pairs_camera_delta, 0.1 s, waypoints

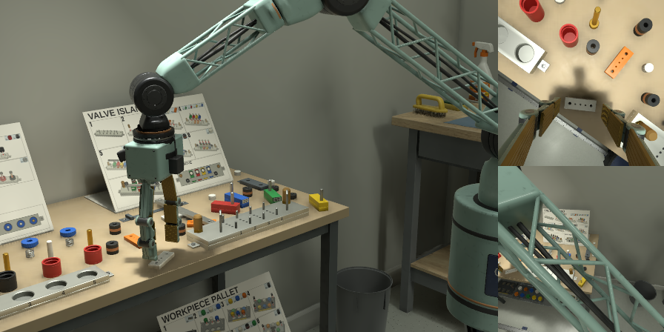R -199 171 1444, 2 96 29, 36 -28 89, 93. Base. Camera 621, -2 -96 -28

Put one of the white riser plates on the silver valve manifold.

position x=-1 y=+0 z=-1 rotation rx=-0.6 ry=-1.4 rz=+0.0 grip=+1 | base forward=+0 left=+0 turn_left=+0.0
